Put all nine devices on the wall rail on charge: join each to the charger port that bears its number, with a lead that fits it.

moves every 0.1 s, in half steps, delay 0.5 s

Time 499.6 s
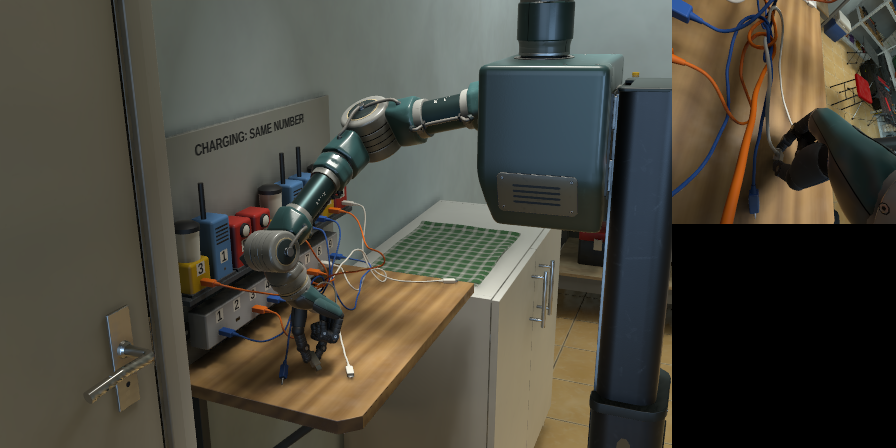C517 R484652541493598481578517560003t514534623i519560625m507543566r490540559l479540553e515558584

R511464496495556496500
R509466495495558496500
R508468496494558495500
R506470499492556497500
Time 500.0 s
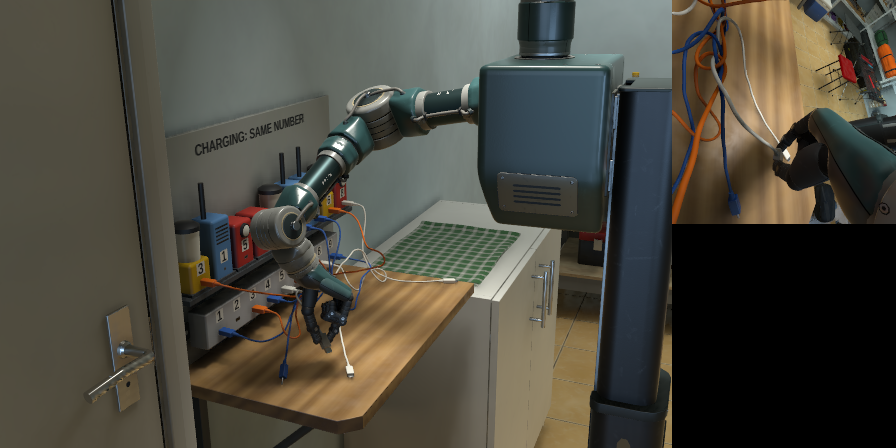C517 R490641540491598482590516541002t514534623i519560625m507543564r490541557l479541552e517554589

R504470501491556498500
R503470500491556498500t506522491i501476489m500501500r500501499
R500470500493556499500
R497470500493558499500
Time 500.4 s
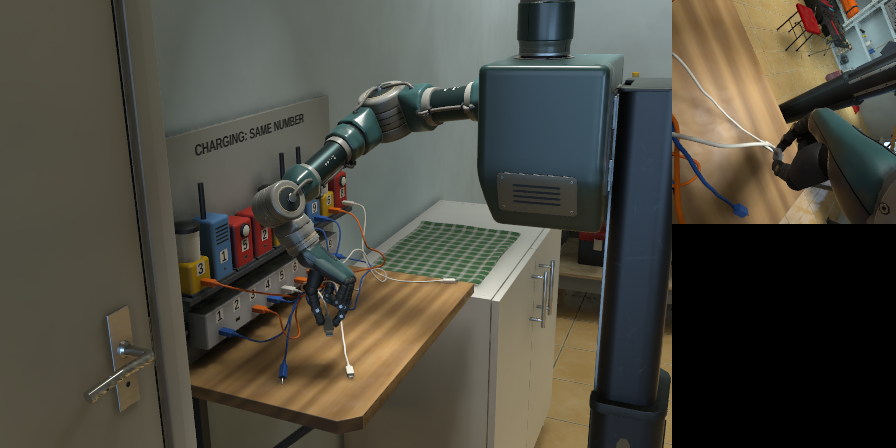C517 R491634540486598483599513498003t515534623i519560625m507544563r490542556l478542551e523552597

R496470502492558501500e544488535
R495470503493556502500e545486533
R495472503493556502500t506522491i499475488e545488530
R492472504493556502500e548488530
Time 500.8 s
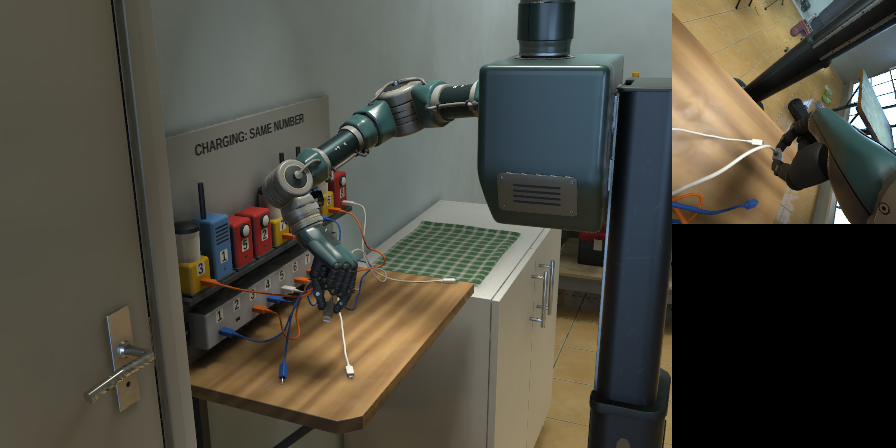C517 R492627541481597485589510456003t516534623i520560625m507545563r490542556l478542551e531551606

R491474505495556503500e541482525
R489478504493558505500t505523491i503477490
R489482501495558506500
R488484503495556506500t500523491i504478491
